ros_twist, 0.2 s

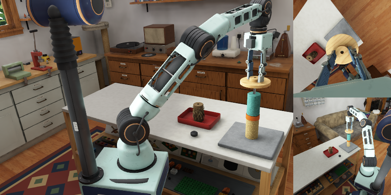R 429 -436 329, 0 0 -100, -74 -67 0, 47. Base. Camera -746 -307 726, 88 28 -38, 26 -96 -9

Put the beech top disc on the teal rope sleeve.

twist: {linear: {x: 0.000, y: -0.001, z: -0.032}, angular: {x: 0.00, y: 0.00, z: 0.00}}
gripper: {position: 0.037}
cmd_vel: {linear: {x: 0.000, y: 0.000}, angular: {z: 0.00}}
